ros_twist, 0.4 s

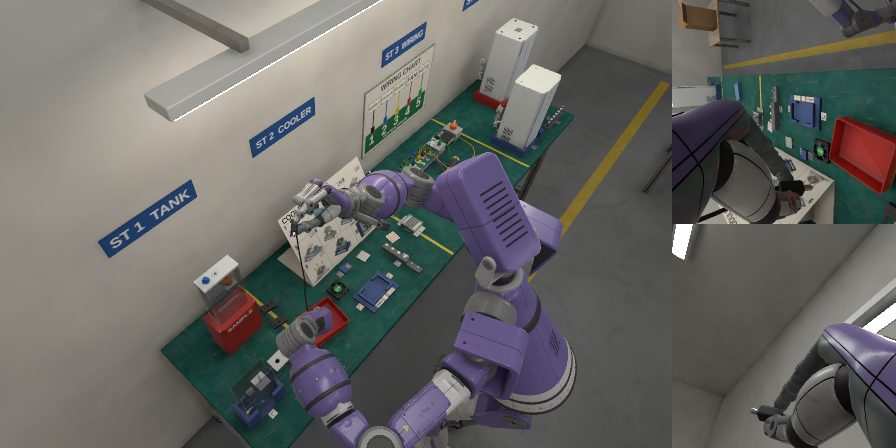R 452 269 793, 26 97 0, 20 -5 98, 2, tips 17 34 125, 16 57 126, 6 45 63, -10 43 57. L 482 229 314, 63 -32 -71, 64 73 25, 0, tips 15 -36 124, 16 -57 125, 7 -45 63, -10 -43 55. Base. Camera 144 717 1454, 29 -56 -78, -89 -45 -1

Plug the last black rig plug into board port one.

right_twist: {linear: {x: 0.000, y: 0.000, z: 0.000}, angular: {x: 0.00, y: 0.00, z: 0.00}}
right_gripper: {position: 0.000}
right_thumb: {thumb_x: 0.000, thumb_y: 0.000, thumb_z: 0.000}
right_index: {index_x: 0.000, index_y: 0.000, index_z: 0.000}
right_middle: {middle_x: 0.000, middle_y: 0.000, middle_z: 0.000}
right_ring: {ring_x: 0.000, ring_y: 0.000, ring_z: 0.000}
left_twist: {linear: {x: 0.000, y: 0.000, z: 0.000}, angular: {x: 0.00, y: 0.00, z: 0.00}}
left_gripper: {position: 0.000}
left_thumb: {thumb_x: 0.000, thumb_y: 0.000, thumb_z: 0.000}
left_index: {index_x: 0.000, index_y: 0.000, index_z: 0.000}
left_middle: {middle_x: 0.000, middle_y: 0.000, middle_z: 0.000}
left_ring: {ring_x: 0.000, ring_y: 0.000, ring_z: 0.000}
cmd_vel: {linear: {x: 0.016, y: -0.064}, angular: {z: -0.059}}
